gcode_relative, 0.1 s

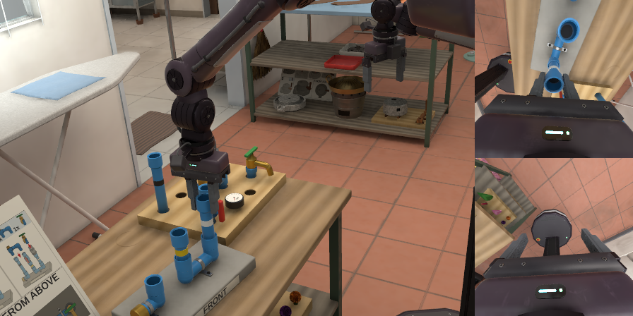R 371 -57 1015, 0 0 -100, 0 -100 0, 110. L 168 628 973, 1 0 -100, 83 56 1, 34. Base. Camera -761 1041 1588, 79 -42 -45, -51 -86 -8

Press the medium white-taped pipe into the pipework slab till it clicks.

T1 G91 G1 X-0.1 Y-0.4 Z0.0
T2 G91 G1 X0.0 Y-0.1 Z-0.4 A0.0 B0.0 C0.0 S53.9
